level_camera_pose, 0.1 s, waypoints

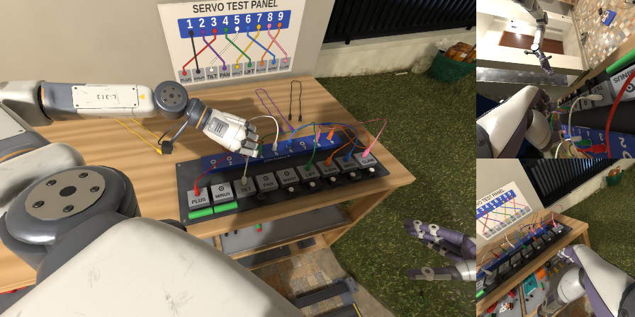R 351 419 120, -76 53 37, 51 15 85, 96, tips 15 -12 123, 21 106 124, 4 106 125, -13 107 122, -28 104 102. L 30 389 365, 60 72 36, -65 17 74, 10, tips 17 -29 106, 17 -65 108, 7 -44 74, -10 -41 66, -21 -39 60. Base. Head 40 50. Camera 526, 0 77 64, 100 0 0
R588605280424553537551515585096t500500500i500500500m500500500r500500500l500500500 L508597341560572536435517574010t500500500i500500500m500500500r500500500l500500500 B500500500 E500500

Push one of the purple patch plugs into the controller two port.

R588605280424554536551515585096 L515598364538589526413525543011i500500499l500500499 E499500
